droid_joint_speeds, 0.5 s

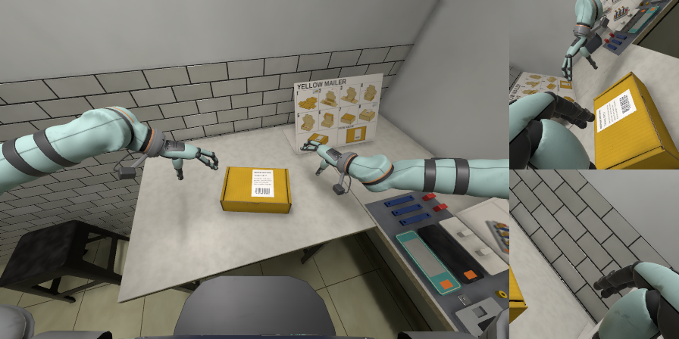R joints 73 79 -93 121 -9 -30 115, 504 -191 994, 42 26 -87, 74 46 50, 81, tips 12 -11 103, 18 89 104, 3 90 105. L joints 54 76 -45 123 118 -60 -4, 405 156 1056, 4 -13 -99, -29 95 -14, 81, tips 13 10 103, 17 -87 105, 3 -90 105. Torso joints 296. Base. Head 0 46. Camera 111 0 1420, 64 0 -77, 0 -100 0

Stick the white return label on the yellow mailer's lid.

done
